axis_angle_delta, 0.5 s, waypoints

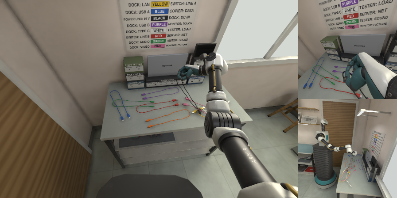R 675 -169 1056, -13 71 -70, 98 18 0, 0, tips 17 40 107, 19 51 109, 7 45 63, -10 43 56, -22 42 51. Base. Head 1 46. Camera 80 -2 1499, 68 2 -73, 2 -100 0

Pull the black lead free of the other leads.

position: 0.1 0.1 0.7; rotation: 0.04 0.01 1.00 8.1; thumb: 0.3 2.1 -1.5; index: 0.5 -2.0 -1.7; middle: 0.0 -0.1 0.1; ring: 0.0 0.0 0.0; little: 0.1 0.0 0.0
base: 0.0 0.0 0.0
head: 0.0 -0.1
